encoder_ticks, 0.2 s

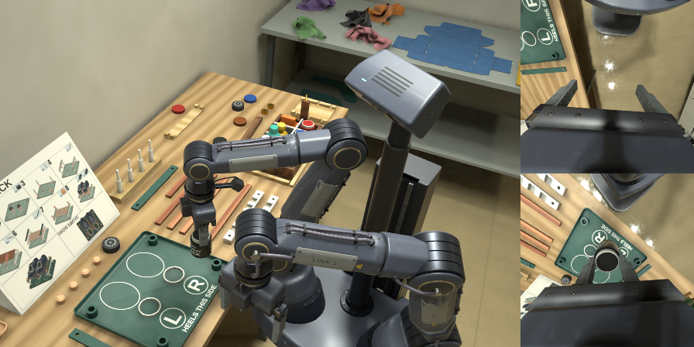R joints 71 -38 25 116 1 83 -13, 199 -345 238, -1 -1 -100, 59 81 -1, 43. L joints -46 33 10 64 -17 100 54, 372 -71 321, 0 0 -100, 0 100 0, 110. Torso joints 447. Base. Camera 888 273 1175, -65 -43 -63, -59 81 5
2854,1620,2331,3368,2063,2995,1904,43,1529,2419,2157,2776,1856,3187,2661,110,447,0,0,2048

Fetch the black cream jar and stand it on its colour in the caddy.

2853,1619,2330,3368,2063,2996,1904,34,1529,2419,2157,2777,1856,3187,2661,110,447,-25,-5,2048
